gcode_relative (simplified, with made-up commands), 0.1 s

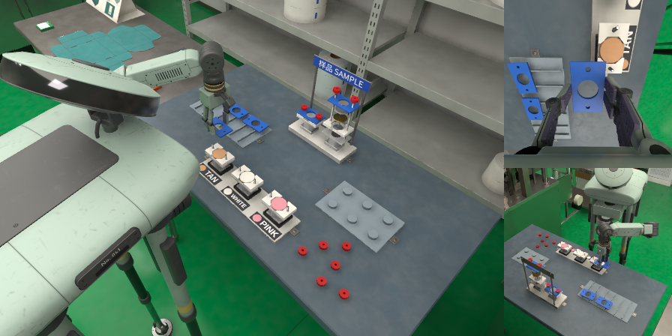R 563 95 135, 1 1 -100, -98 21 -1, 53. Base. Camera -110 -538 899, 55 40 -73, 59 -81 0

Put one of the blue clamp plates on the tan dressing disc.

G91 G1 X-14.9 Y-12.1 Z-3.3 A0.0 B0.0 C0.0 S45.6
